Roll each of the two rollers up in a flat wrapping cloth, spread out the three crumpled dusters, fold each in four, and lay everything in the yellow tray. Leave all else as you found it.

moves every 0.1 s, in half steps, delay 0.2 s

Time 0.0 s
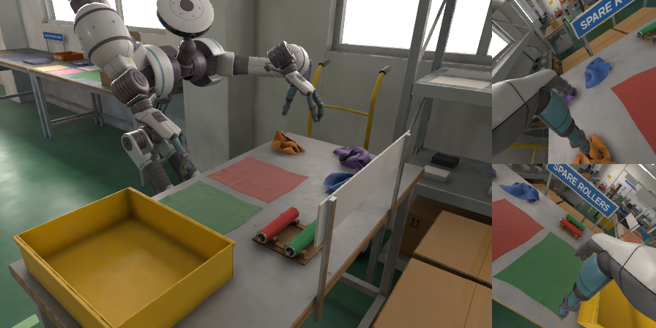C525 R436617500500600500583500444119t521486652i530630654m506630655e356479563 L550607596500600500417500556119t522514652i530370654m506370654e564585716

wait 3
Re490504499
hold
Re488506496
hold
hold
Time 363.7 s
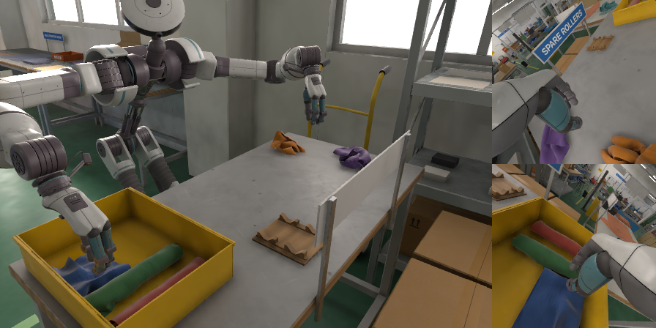C525 R412633407501600499579498438022t521537653i530579655m506580655e301568492 L561610593500600500471500596031t521468654i530417654m506417655e533589724

R470440542505500505500
R467448550507500507500
R464456556507500509500
R464460558509500509500
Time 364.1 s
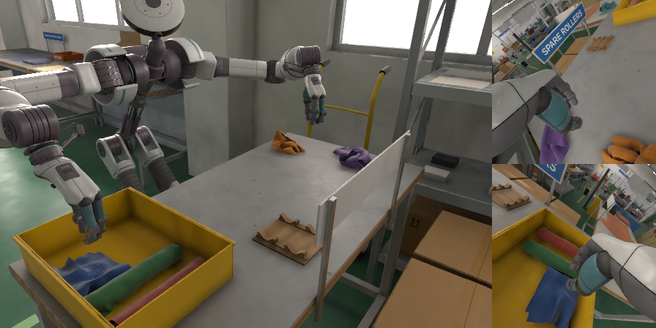C525 R406617415498600501579502438022t521537653i530579655m506580655e295568496 L561609593500600500471500596031t521468654i530417654m506417655e533589724

R466466554509500509500
R469472546507500509500
R477478533505500507500
R485486522505500505500
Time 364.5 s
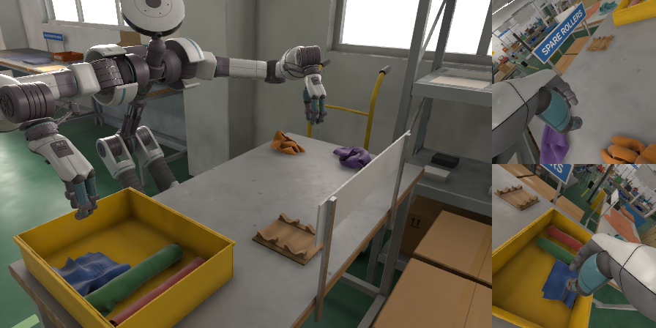C525 R398609427492600506578510438022t521537653i530579655m506580655e288570500 L561609593500600500471500596031t521468654i530417654m506417655e533589724

R492492513
hold
hold
hold
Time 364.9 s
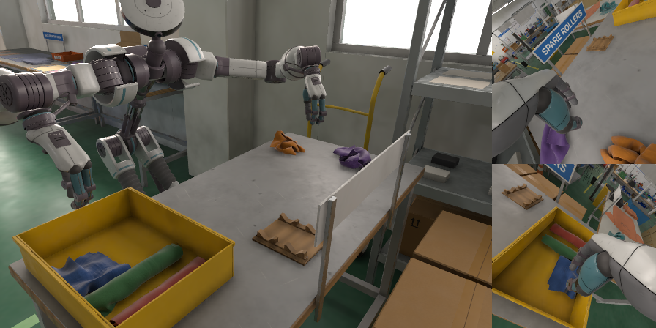C525 R395606431489599508578513439022t521537653i530579655m506580655e286571502 L561610593500600500471500596031t521468654i530417654m506417655e533589724

R515500510t500497500i500502500m500502500 L506500501500498500500
R531496524500498500500t500496500i500504500m500504500 L510500501500494500500
R551492539498496498500 L518502504500492500500
R562490549498496498500t500498500 L522504505500488500500
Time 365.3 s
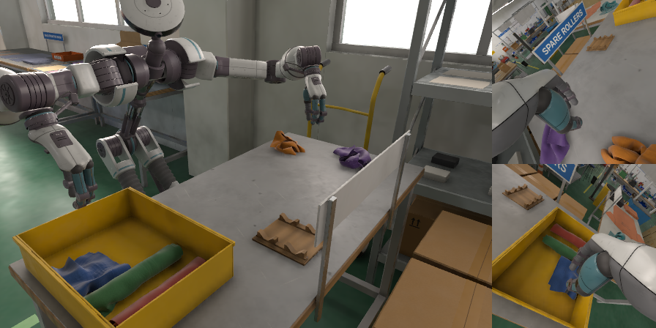C525 R397606432489599508578513439024t521536653i530580655m506581655e286571501 L562609593500600500470500595031t521468654i530417654m506417655e533589724

R571490556498494498500 L525502506500486500500
R576490561499494496500 L525502506500486500500
R578490563497494495500 L527502506500486500500
R578488561497494495500e531476480 L525502506500486500500e500502500
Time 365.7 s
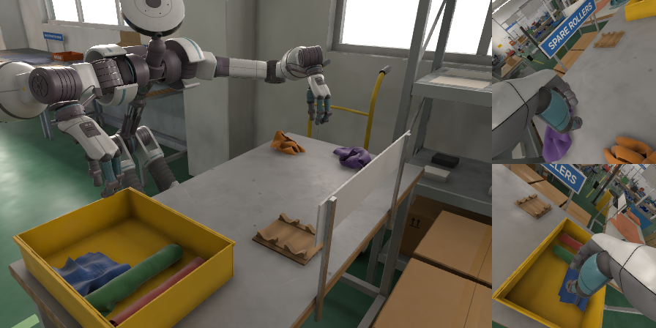C525 R410604443490599506580511442030t521533653i530583655m506584655e290569499 L566610594500600500462500592031t521468654i530417654m506417655e533589724

R580490563499496496500 L525502506500486500500
R582490564501498494500 L525502506500484498500
R582494564505498493500 L527502506500484498500
R576494561508500489500 L527502506500486500500
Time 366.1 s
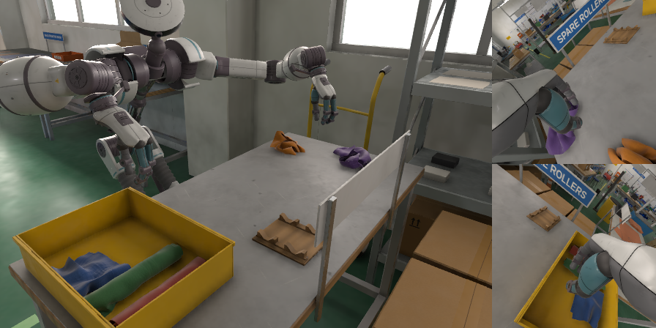C525 R426602456493600504582508444030t521533653i530583655m506584655e296565495 L571610595500600500453500588031t521468654i530417654m506417655e533589724

R576494561510502487500e539478483 L525502506500486500500
R577496559510504487500e539476483 L524502505500486500500
R577496559510504487500e545480482 L525502506500486498500
R576496561512504487500e547482482 L527502506500484498500
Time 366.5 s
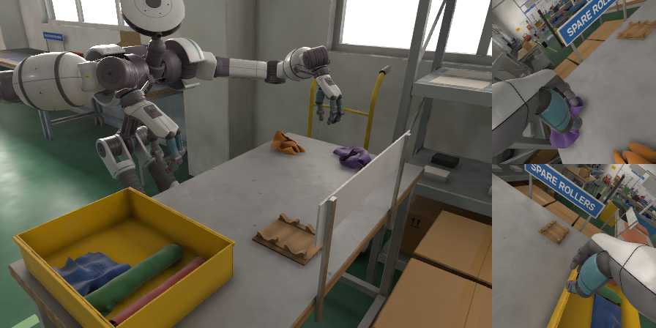C525 R443601470500600510583505444030t521533653i530583655m506584655e305561491 L577611596500600500443500582031t521468654i530417654m506417655e533589724

R577498559512504487500e549482482 L525504506500484500500
R577498559512504487500e553482483 L525502506500486500500
R577498559512504487500e555486483 L525502506500486500500
R577498559512504487500e553484485 L525504506500486498500
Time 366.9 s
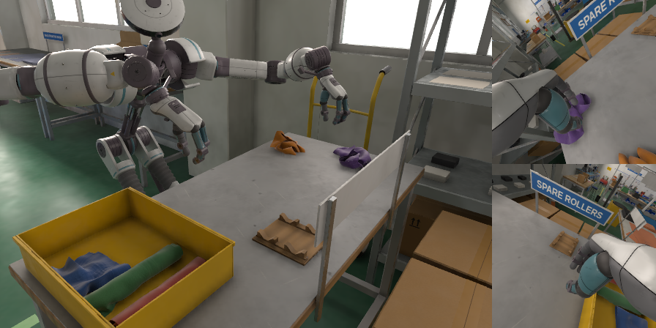C525 R459600483509598518581503442030t521533653i530583655m506584655e315556487 L582611598500600500435500576031t521468654i530417654m506417655e533589723

R576498561512504486500e554484487 L525506506500486498500
R576496561512506486500 L526508504500486500500
R574498563512508484500 L526512504500484500500e501498496
R574500563513510482500 L527512506500484500500
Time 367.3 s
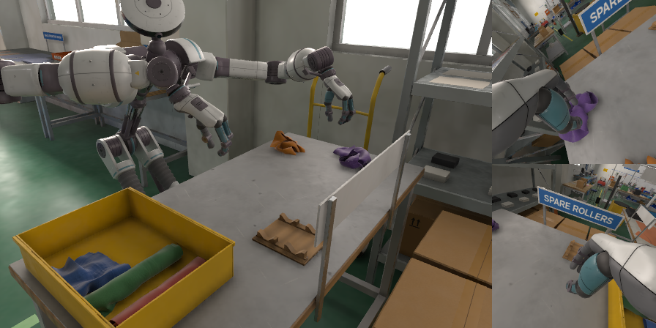C525 R475600496518595526580501440030t521533653i530583655m506584655e327552484 L588612599500600500427500568031t521468654i530417654m506417655e534589722

R572502562515512480500 L527516506500486498500
R570504564519516478500 L527520506500486498500
R568502564519516476500 L527522506500486500500
R566504564519518476500e554516491 L529522506500484500500
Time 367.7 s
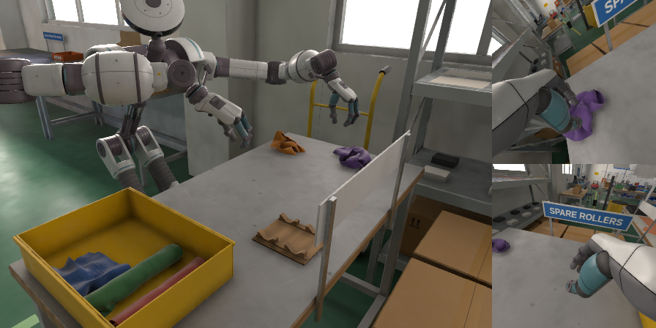C525 R491599510531589533575499434030t521533653i530583655m506584655e339551482 L593615600500600500420500560031t521468654i530417654m506417655e534589721

R566504564519518476500e563516495 L527526506500486500500
R568504566519518476500e568524493 L527528506500486498500e501508496
R568508566519518476500e574536494 L527534506500486498500
R568500564517516476500 L530524504500486498500
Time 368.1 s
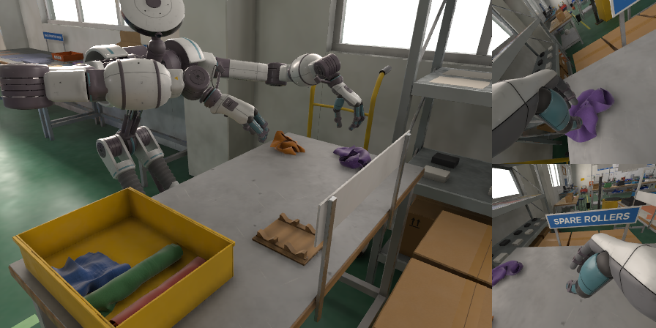C525 R504599523547579540567498425030t521533653i530583655m506584655e351554480 L599619601500600500415500552031t521468654i530417654m506417655e534591719

R557508556517516480500 L524532505500486500500
R550504547515514482500 L522522503500488500500
R536504535510510487500e548532503 L514516502500492500500
R525502524507506491500e532520502 L510510501
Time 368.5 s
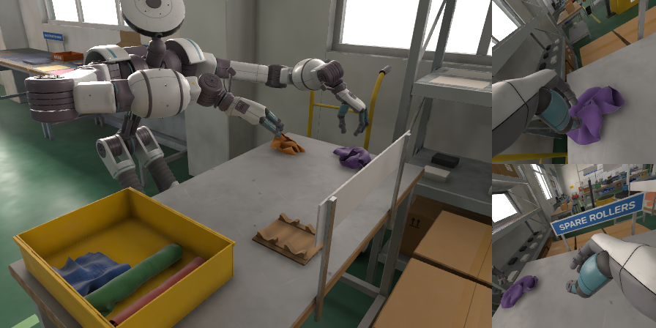C525 R519600537564563543556499417030t521533653i530583655m506584655e367562480 L605626603500600500409500542031t521468654i530417654m506417655e534593718

R513500512e518510502 L506506503500498498500
Re506506501
L498500500
hold
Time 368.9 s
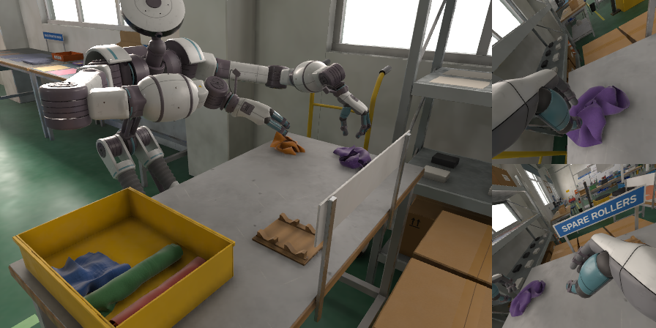C525 R524600542569558543553500415030t521533653i530583655m506584655e374567480 L607628603500600500408500540031t521468654i530417654m506417655e535594717

hold
hold
L502506500500498500500t500496500i500503500m500503500
L502514498500496500500t500495499i500501500m500501500
L503524494500494500500t501489498i500505499m500503499
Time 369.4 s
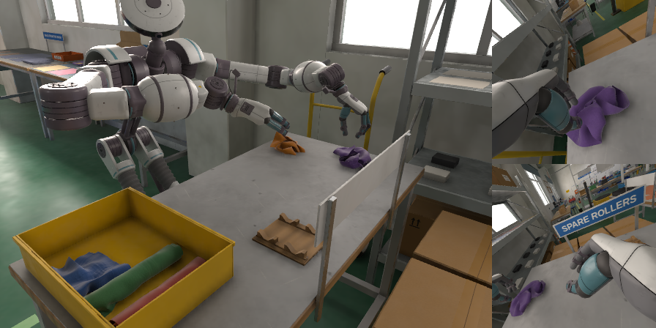C525 R524600542569558543553500415030t521533653i530583655m506584655e374567480 L607628603500600500408500540031t521468654i530417654m506417655e535594717

R500500500 L505528493500494500500t500499500i500499500m500501500
L507532495500492500500t500497499i500502499m500502499
L505536495500492500500t499504501i500500501m500500501
L503538496500494500500
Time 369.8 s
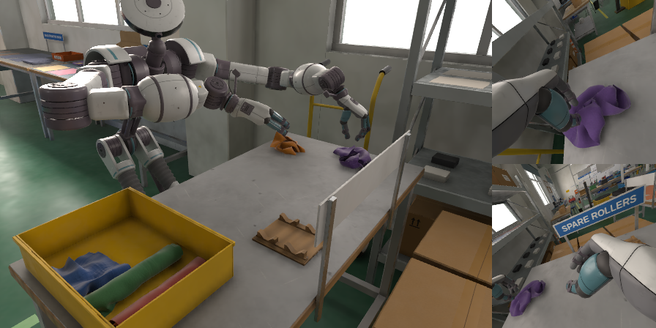C525 R524600542569558543553500415030t521533653i530583655m506584655e374567480 L608632602500600500407500536020t522460652i530420654m506419654e535596716

L505536497500496500500e499506496
L502532498
L500526500500498500500t500501500
L498522500
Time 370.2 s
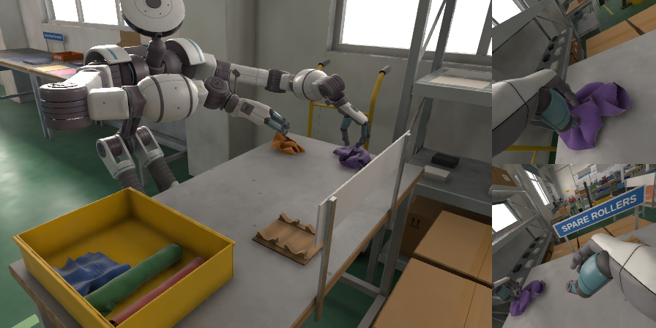C525 R524600542569558543553500415030t521533653i530583655m506584655e374567480 L609640601500600500405500532023t521463653i530420655m506419655e534598714

L500512500
L500506500
hold
hold
